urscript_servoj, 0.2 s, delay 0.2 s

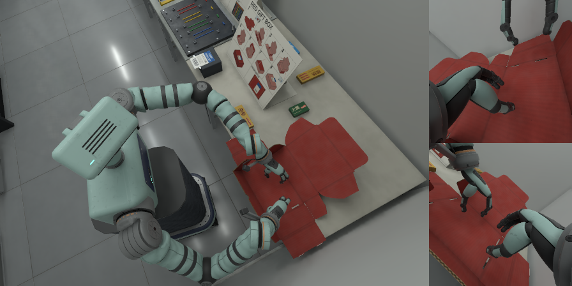R joints 28 34 8 118 82 -105 40, 510 -258 951, 12 21 -97, 93 31 18, 44, tips 13 11 104, 18 67 105, 3 68 106. L joints 87 19 -77 72 73 -45 57, 555 -153 899, -3 -24 -97, -76 63 -13, 44, tips 13 -11 105, 18 -67 105, 3 -68 106. Torso joints 229. Base. Camera 350 -337 1859, 1 40 -92, 95 -29 -11
servoj([0.4811, 0.5848, 0.1423, 2.0559, 1.4279, -1.8375, 0.7042]) # right
rq_move(115) # right
set_thumb([0.013, 0.011, 0.104]) # right
set_index([0.018, 0.067, 0.105]) # right
set_middle([0.003, 0.068, 0.106]) # right
servoj([1.5197, 0.3297, -1.3523, 1.2611, 1.2736, -0.7927, 0.9937]) # left
rq_move(116) # left
set_thumb([0.013, -0.011, 0.105]) # left
set_index([0.018, -0.067, 0.105]) # left
set_middle([0.003, -0.068, 0.106]) # left
set_torso([0.229])
set_base([0.000, 0.000, 0.0000])

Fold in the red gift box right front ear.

servoj([0.1843, 0.6216, 0.3760, 2.2208, 1.5513, -1.7998, 0.5327]) # right
rq_move(114) # right
set_thumb([0.012, 0.011, 0.104]) # right
servoj([1.4574, 0.2450, -1.3698, 1.1343, 1.2082, -0.7024, 0.9608]) # left
rq_move(115) # left
set_index([0.018, -0.068, 0.105]) # left
set_middle([0.003, -0.068, 0.105]) # left
set_base([0.000, 0.000, -0.0002])
